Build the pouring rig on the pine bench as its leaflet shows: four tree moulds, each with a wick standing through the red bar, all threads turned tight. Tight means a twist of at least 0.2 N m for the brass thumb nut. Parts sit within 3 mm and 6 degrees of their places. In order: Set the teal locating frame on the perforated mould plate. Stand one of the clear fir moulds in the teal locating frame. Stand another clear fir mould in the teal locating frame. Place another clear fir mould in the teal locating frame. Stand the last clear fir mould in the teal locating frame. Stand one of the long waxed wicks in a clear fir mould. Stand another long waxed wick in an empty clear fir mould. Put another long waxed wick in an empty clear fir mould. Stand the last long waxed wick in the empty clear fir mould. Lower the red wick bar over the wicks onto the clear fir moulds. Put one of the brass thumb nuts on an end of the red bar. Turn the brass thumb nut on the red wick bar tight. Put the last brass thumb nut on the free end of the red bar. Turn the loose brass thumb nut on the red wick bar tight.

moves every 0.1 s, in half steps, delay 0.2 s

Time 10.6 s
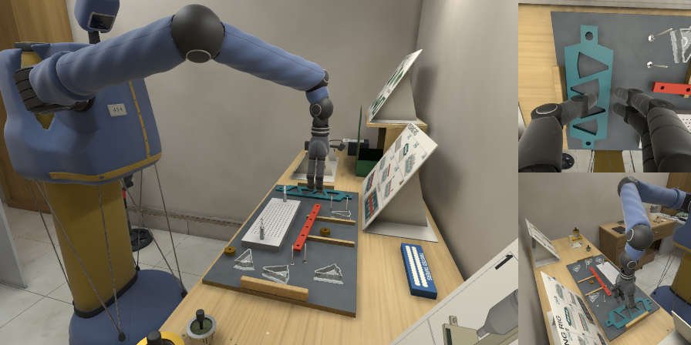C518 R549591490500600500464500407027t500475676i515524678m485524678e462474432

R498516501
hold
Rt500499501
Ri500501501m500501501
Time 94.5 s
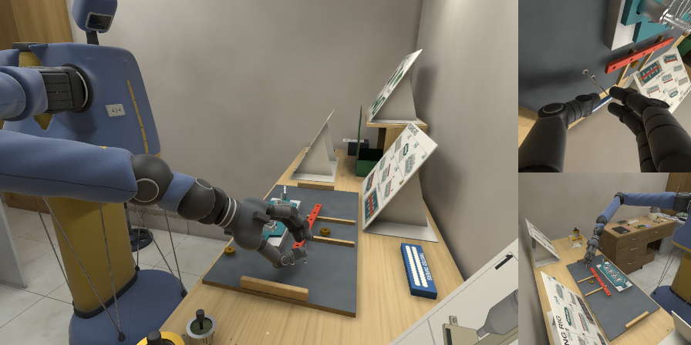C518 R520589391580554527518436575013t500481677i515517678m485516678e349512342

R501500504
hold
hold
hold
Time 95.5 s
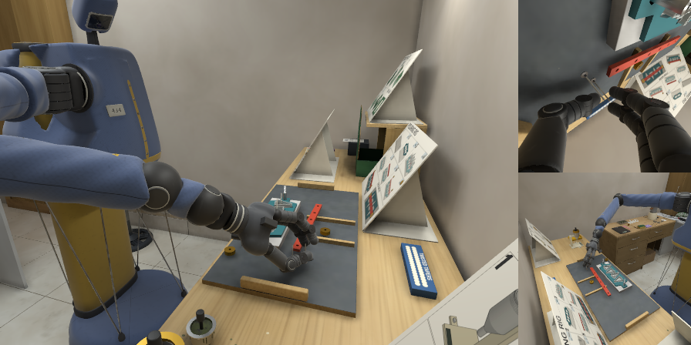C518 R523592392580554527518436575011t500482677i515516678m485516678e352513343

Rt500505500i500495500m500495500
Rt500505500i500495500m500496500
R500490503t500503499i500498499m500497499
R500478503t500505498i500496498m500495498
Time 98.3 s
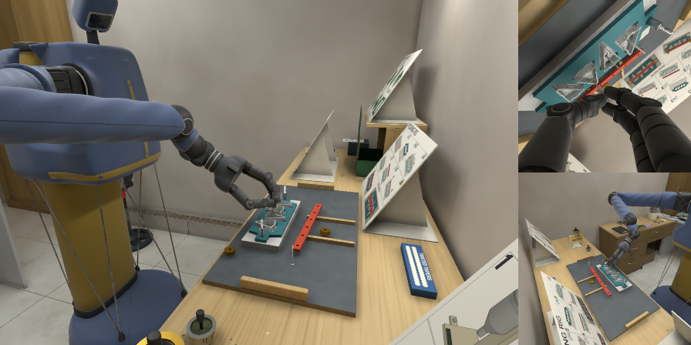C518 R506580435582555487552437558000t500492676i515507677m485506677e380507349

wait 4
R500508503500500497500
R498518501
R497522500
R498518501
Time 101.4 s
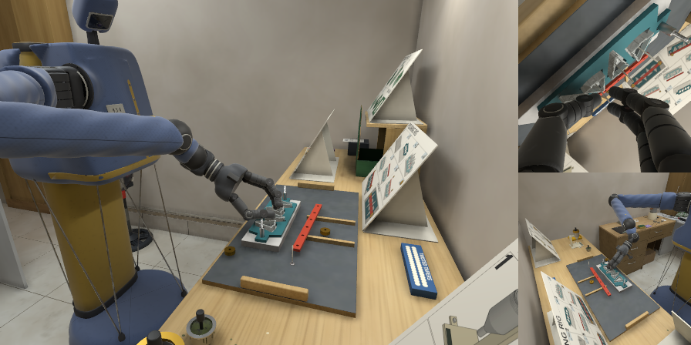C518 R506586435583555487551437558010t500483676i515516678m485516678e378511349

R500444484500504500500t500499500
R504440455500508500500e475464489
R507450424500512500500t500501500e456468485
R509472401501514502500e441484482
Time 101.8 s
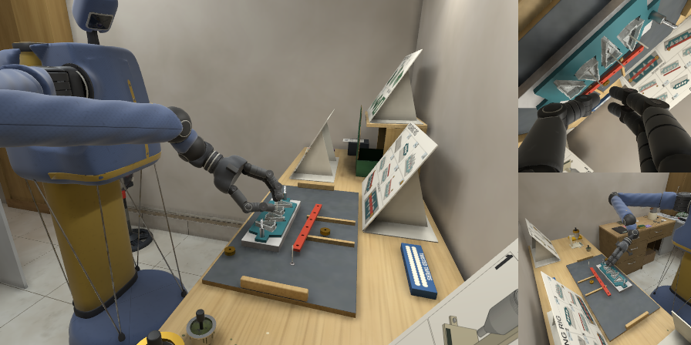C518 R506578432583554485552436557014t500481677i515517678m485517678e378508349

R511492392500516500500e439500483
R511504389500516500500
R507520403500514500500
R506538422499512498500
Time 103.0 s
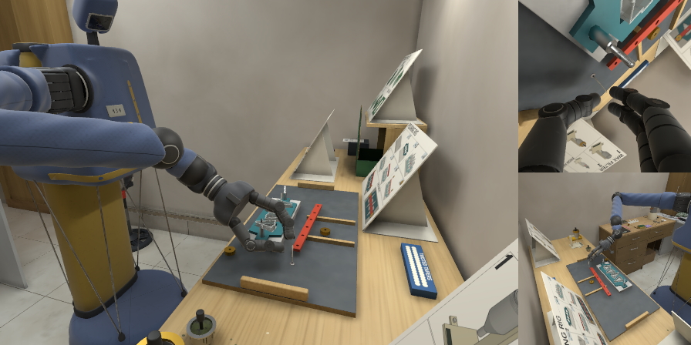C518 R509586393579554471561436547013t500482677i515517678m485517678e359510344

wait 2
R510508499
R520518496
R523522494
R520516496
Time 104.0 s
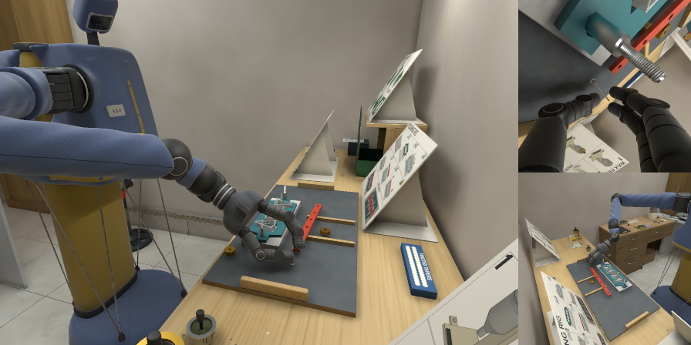C518 R514591392579554471561436546013t500482677i515517678m485517678e363512345

R500498503
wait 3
Rt500505500i500496500m500495500
hold
Rt500505500i500496500m500495500
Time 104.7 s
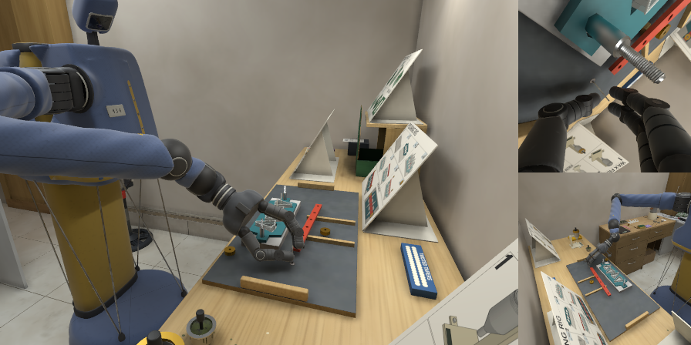C518 R514591392579554471561436547013t500482677i515517678m485517678e362512345

Rt500505500i500495500m500495500
Rt500505500m500495500
Rt500504500i500495500m500495500
R500490503t500501500i500499500m500499500
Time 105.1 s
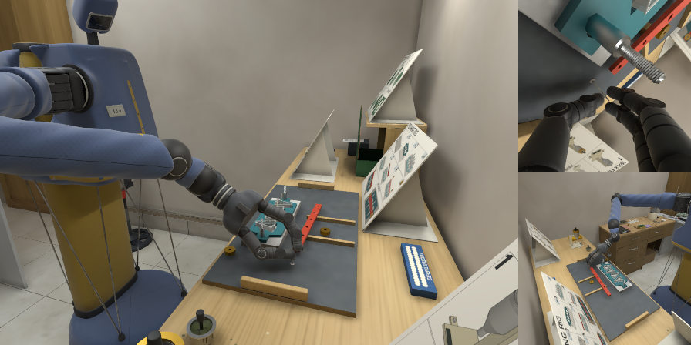C518 R514591392579554471561436547000t500489677i515512678m485511678e362512345

R500478503t500504498i500497499m500497498
R498476501t500506497i500496498m500496498
R498484501
Rt500504499i500497499
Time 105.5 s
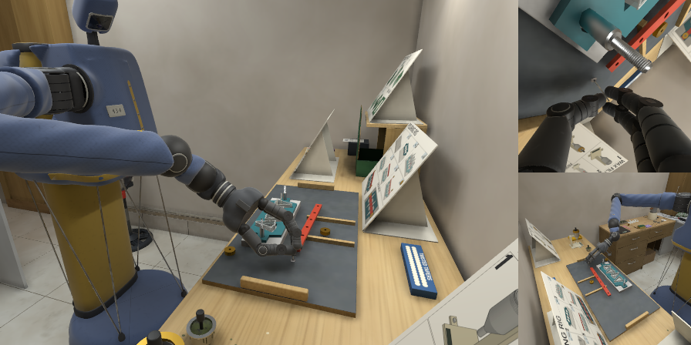C518 R514589392579554471561436546000t500492676i515509678m485507677e362512344

hold
hold
R498496504
hold
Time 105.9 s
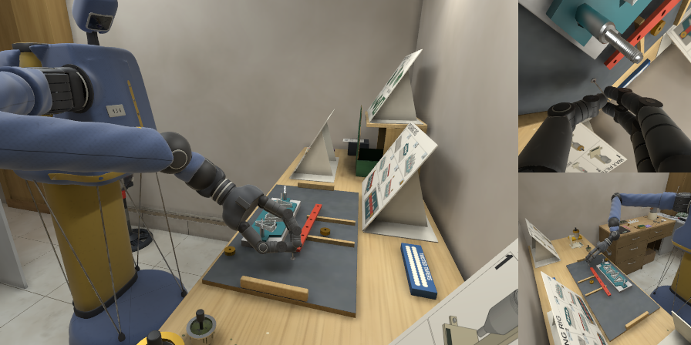C518 R514588392579554471561436547000t500493676i515508677m485506677e362511344

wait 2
R496474508e500484500
R491452521
R480446551500502503500
R469452578502502506500
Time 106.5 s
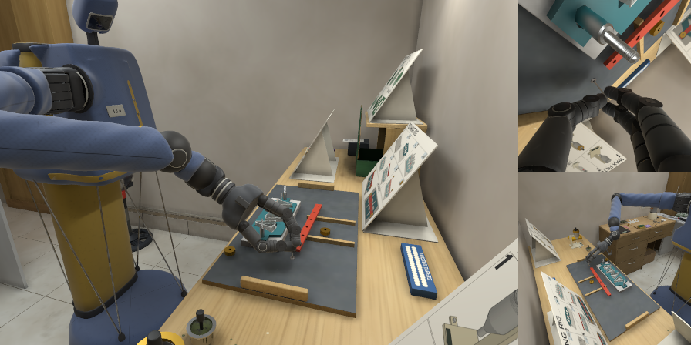C518 R514586392579554471561436546000t500493676i515508677m485506677e362510344

R463462596502502506500
R461474603501502507500e580468524
R462492595e588472528
R470504580501502504500e581478529
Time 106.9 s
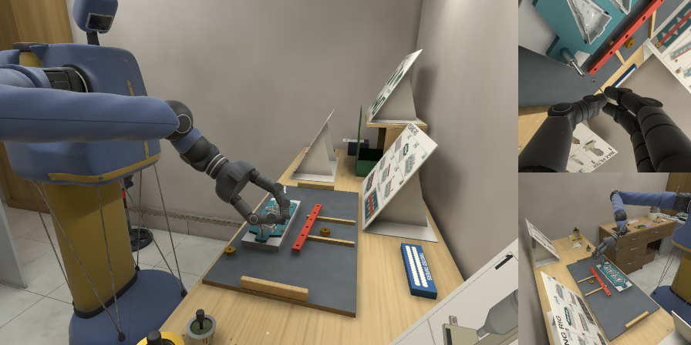C518 R508576407578556472562436545000t500493676i515508677m485506677e370505346

R480520548e549502519
R493522519
R497516505
R498504504
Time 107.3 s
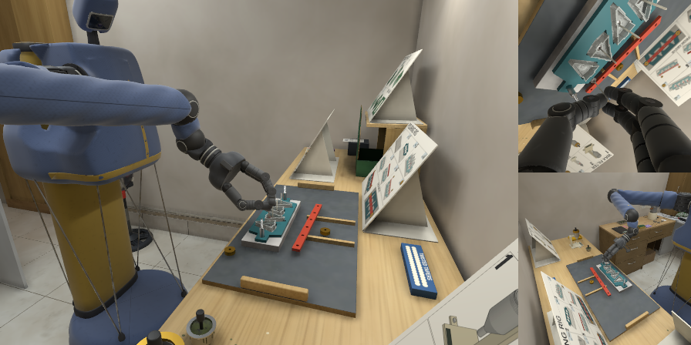C518 R502577423576558472564437545000t500493676i515508677m485506677e386500351

hold
hold
hold
hold
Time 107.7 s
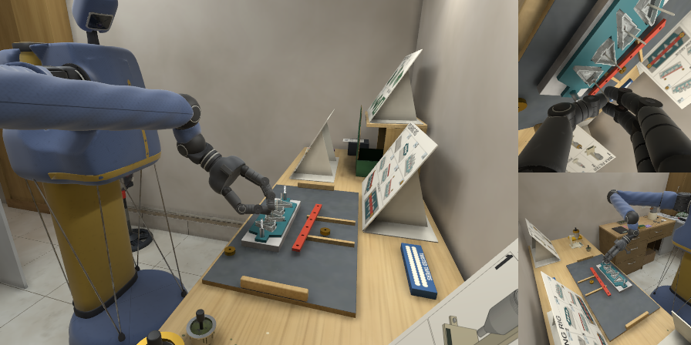C518 R502580423576559472565438544000t500493676i515508677m485506677e387502352

hold
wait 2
R498508504
R497518505497500500500
R497520505
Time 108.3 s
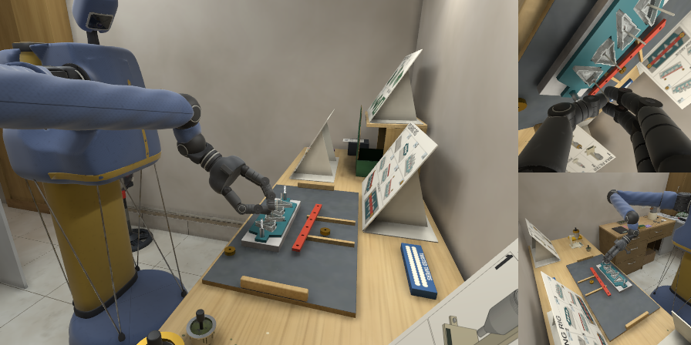C518 R502580424576559472565438544000t500493676i515508677m485506677e387502352

R498518504
R498514504
R498508504
hold
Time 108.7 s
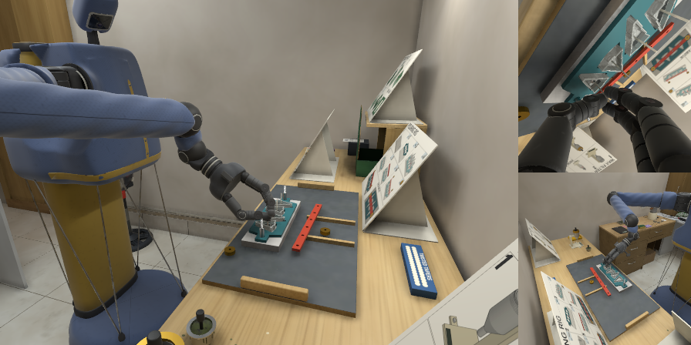C518 R502585424576558471565439545000t500493676i515508677m485506677e388505352

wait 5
Rt500502499i500498499m500498499
Rt500499500i500499500m500499500
Rt500498500i500502500m500502500
Rt500497500i500503500m500503500
Rt500496500i500504500m500505500
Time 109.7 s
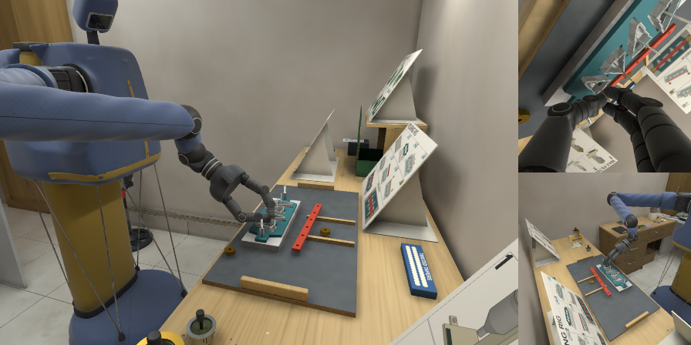C518 R502586424576558471565438545000t500492676i515509678m485507678e387506352

Rt500491500i500508500m500508500
Rt500492500i500506500m500507500
Rm500505500
hold
Rt500498501m500502501
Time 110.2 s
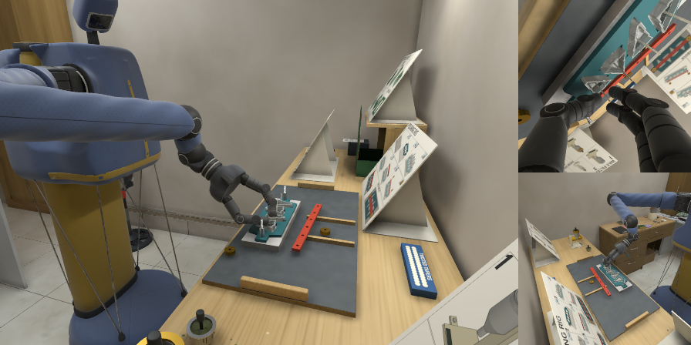C518 R502586424576558471565438545010t500483676i515516678m485515677e387506352

R498490504
R498476504t500498501
R498464504t500499500e497480497
R498460504e497478500
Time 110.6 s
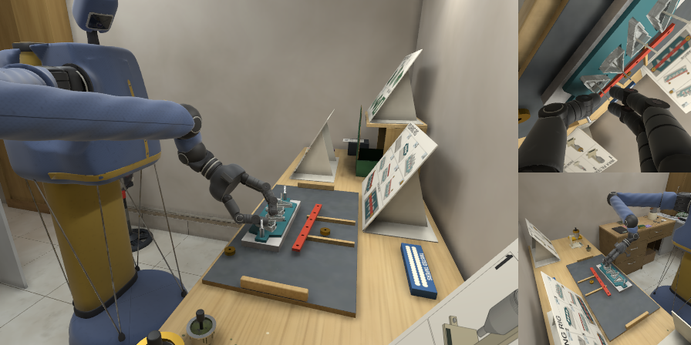C518 R502585424576558471565438545013t500482677i515517678m485517678e387506352

R500470503e496484498
Re494494499
R498494501
hold
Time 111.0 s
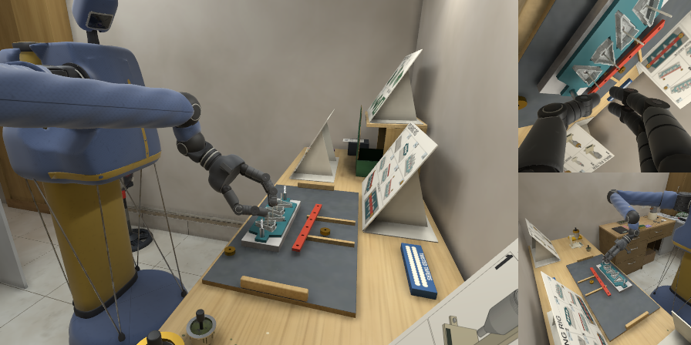C518 R502579424576558471564438545013t500481677i515517678m485517678e388501352

hold
hold
R511478509508506506500t500496500i500504501m500504500
R526462515517512514500t500491500i500510501m500509500
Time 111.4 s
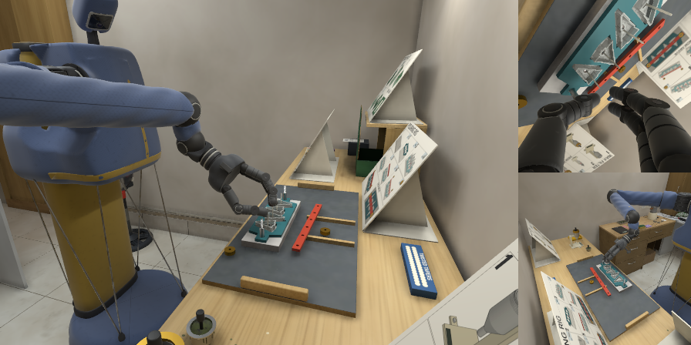C518 R501579424576558471565438545013t500481677i515517678m485517678e388501352

R545466522527520527500i500509500m500509500
R560480528536528537500e579434548
R568486532540534542500e583402561
R568488532542536543500i500501500e583394574
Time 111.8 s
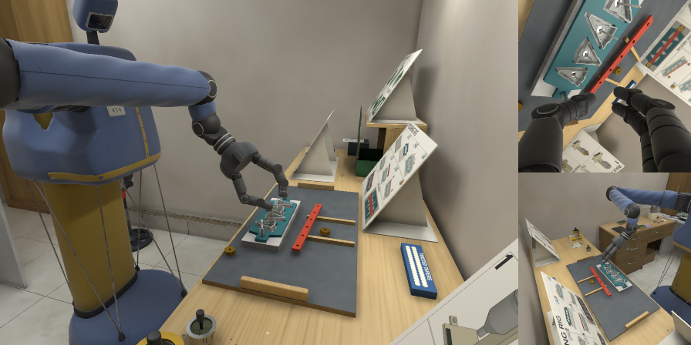C518 R509574427564572474577442528029t500473677i515525678m485525678e397494357

R567490533539538546500e585400586
R567494530534540547500e591410599
R568508529530540545500e597454601
R562524527527536542500e597508591
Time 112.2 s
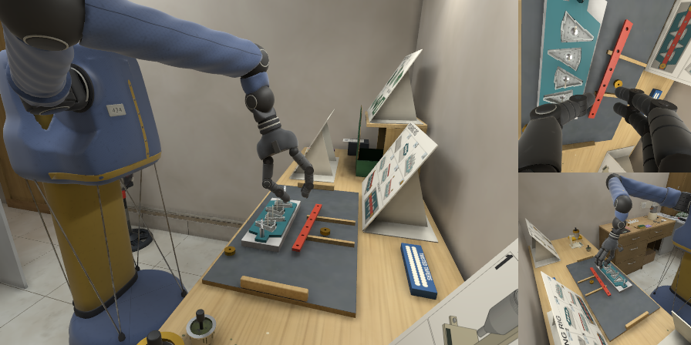C518 R523574434530594486594468489032t500472677i515526678m485527678e416472373

R542546519520526530500e576520572
R523556512511516517500e548518548
R508546506
R500536506500502500500
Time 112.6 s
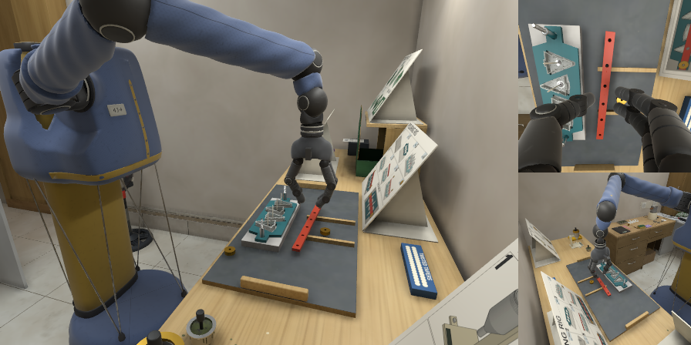C518 R534581438501600500593499463032t500472677i515526678m485527678e435467393

R497520503
hold
hold
R498496504
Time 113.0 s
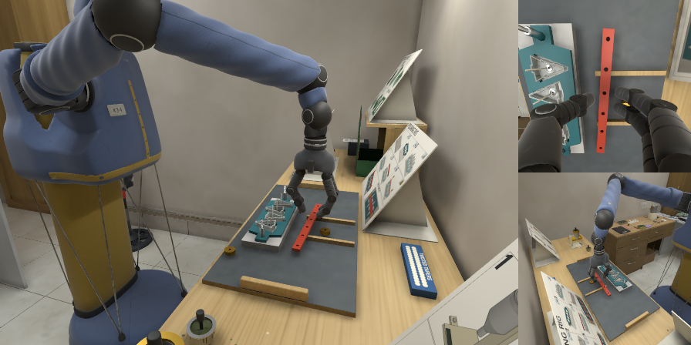C518 R535588439500600501592500461032t500472677i515526678m485527678e439471395

hold
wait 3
R498514504
R498532504497500500500
R497536503
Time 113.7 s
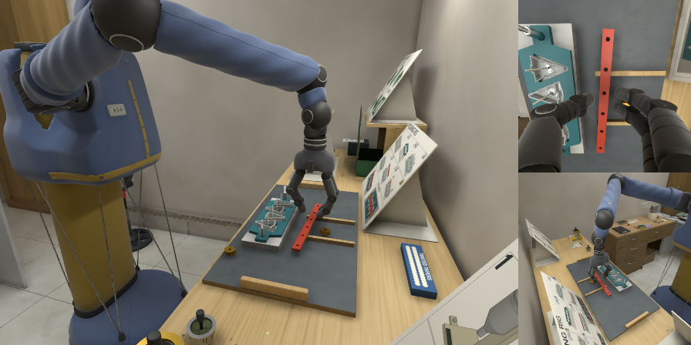C518 R535589439500600501592500461032t500472677i515526678m485527678e439471395

R497528503
R497514503
hold
hold
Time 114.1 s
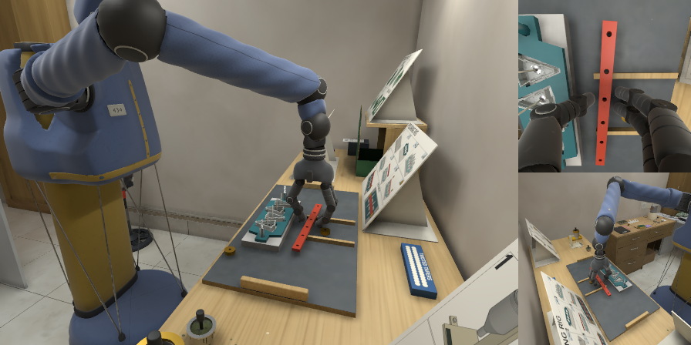C518 R535596439500600500592500461032t500472677i515526678m485527678e440475395

hold
Rt500505500i500496500m500495500
Rm500494500
Rt500505500i500495500m500494500
Rt500505500i500495500m500494500
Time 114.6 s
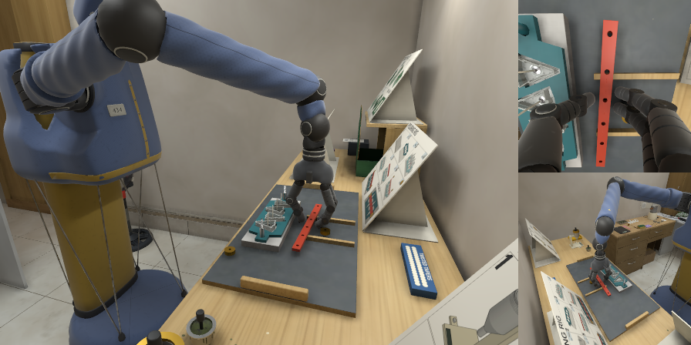C518 R535596439500600500592500461030t500473677i515526678m485526678e440476395

Rt500505500i500496500m500494500
Rt500505500i500495500m500494500
Rt500500499i500495500m500499499
Rt500504498i500498499m500496498
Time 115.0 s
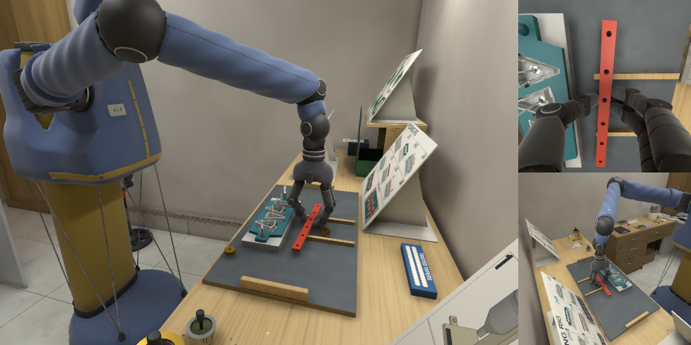C518 R535596439500600500592500461018t500479677i515520678m485519679e440476395

Rt500509496i500496498m500492497
Rt500515495i500493497m500489496
R500492503t500515495i500491497m500488496
R498474501
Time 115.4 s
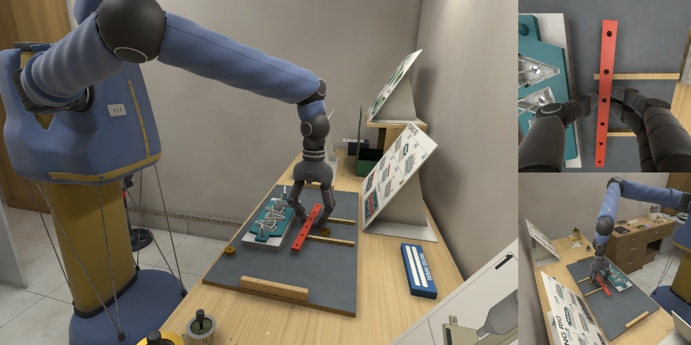C518 R535596439500600500592500461016t500480676i515519678m485518678e440476395

R494454502i500490496e494474502
R478436511500498500500
R459426519500496500500
R434430524500494500500
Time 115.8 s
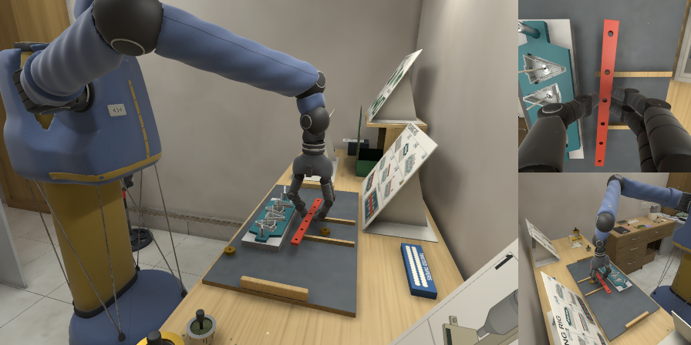C518 R534590439500600500592500461015t500481676i515519678m485518678e439472395

R418440530501494502500e459464469
R416456531501494502500e461472472
R428474529500494503500e471486478
R454502520e488504486
